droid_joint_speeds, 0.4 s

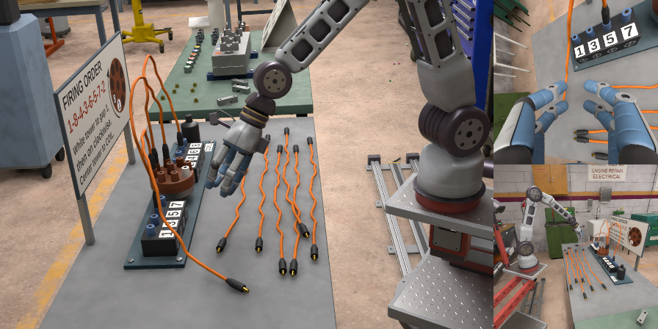R joints 37 14 117 17 17 112, 793 -341 170, 49 -27 -83, -86 -34 -39, 24, tips 18 -20 147, 18 20 146, -18 20 147, -18 -20 147. Torso joints 307. Base. Camera 1684 408 773, -72 -54 -43, -57 82 -8

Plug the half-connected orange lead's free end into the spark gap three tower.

[-0.44, 0.38, -0.71, -0.60, 1.11, 1.31, 0.81, 0.000, 0.000, 0.000, 0.000, 0.000, 0.000, 0.000, 0.000, 0.000, 0.000, 0.000, 0.000, 0.000, 0.000, 0.000, 0.000]
